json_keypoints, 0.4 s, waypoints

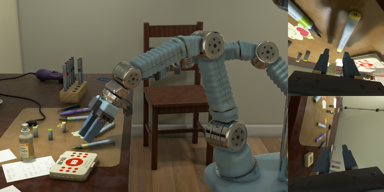R 267 492 140, -20 96 -19, -32 12 94, 34. L -39 731 38, -11 61 -79, -98 -19 0, 36. Camera -1251 887 555, 92 -26 -31, -27 -96 0
{"right": {"points": [291.5, 376.8, 162.3, 275.8, 489.0, 114.5, 258.8, 495.3, 165.2]}, "left": {"points": [-24.9, 658.1, 132.6, -66.3, 725.8, 38.3, -11.0, 736.3, 38.3]}}

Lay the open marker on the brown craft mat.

{"right": {"points": [290.5, 377.1, 161.1, 275.5, 489.8, 114.3, 258.2, 495.7, 164.8]}, "left": {"points": [-20.0, 633.3, 192.7, -61.4, 700.7, 98.1, -5.6, 711.3, 98.2]}}
